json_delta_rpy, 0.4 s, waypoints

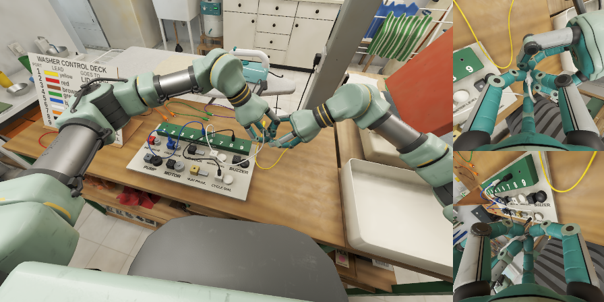R 502 -84 975, 0 71 -70, -87 -35 -36, 10, tips 0 -16 132, 10 5 132, -12 7 132. L 502 -72 1002, -1 -58 -82, 0 -82 58, 7, tips 0 13 146, 9 -6 146, -9 -6 146. Base. Camera 103 8 1408, 62 7 -78, 12 -99 0

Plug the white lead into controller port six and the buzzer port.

{"right": {"position": {"x": 0.1, "y": 0.2, "z": -0.2}, "grip": 0.14, "thumb": {"thumb_x": 0.0, "thumb_y": -5.4, "thumb_z": 0.2}, "index": {"index_x": 4.8, "index_y": 2.3, "index_z": 0.0}, "middle": {"middle_x": -3.8, "middle_y": 2.7, "middle_z": 0.4}}, "left": {"position": {"x": -0.1, "y": -0.3, "z": 0.2}, "grip": 0.18, "thumb": {"thumb_x": 0.0, "thumb_y": -26.1, "thumb_z": -16.5}, "index": {"index_x": -31.1, "index_y": 18.8, "index_z": -26.5}, "middle": {"middle_x": 28.9, "middle_y": 18.0, "middle_z": -24.9}}, "base": {"forward": -0.6, "left": 0.0, "turn_left": 0.0}}
